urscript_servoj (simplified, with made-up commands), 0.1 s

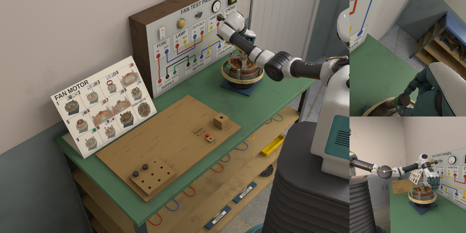R joints 57 29 46 -21 -100 81, 509 -606 156, 0 0 -100, -34 -94 0, 9, tips 13 31 124, 15 65 125, 7 44 65, -10 41 58, -22 41 53. Torso joints 345. Base. Camera 94 905 1098, 36 -65 -67, -89 -45 -4
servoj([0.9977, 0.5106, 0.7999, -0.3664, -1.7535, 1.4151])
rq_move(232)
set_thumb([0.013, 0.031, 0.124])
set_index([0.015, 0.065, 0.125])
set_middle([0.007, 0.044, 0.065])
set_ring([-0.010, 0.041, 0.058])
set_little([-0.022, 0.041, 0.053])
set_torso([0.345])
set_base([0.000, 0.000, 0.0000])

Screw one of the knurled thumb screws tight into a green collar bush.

servoj([1.0042, 0.5082, 0.7910, -0.3704, -1.7534, 1.4148])
rq_move(222)
set_thumb([0.014, 0.029, 0.124])
set_index([0.015, 0.069, 0.125])
set_middle([0.007, 0.044, 0.066])
set_ring([-0.010, 0.041, 0.059])
set_little([-0.021, 0.041, 0.053])
set_base([0.000, 0.000, -0.0001])
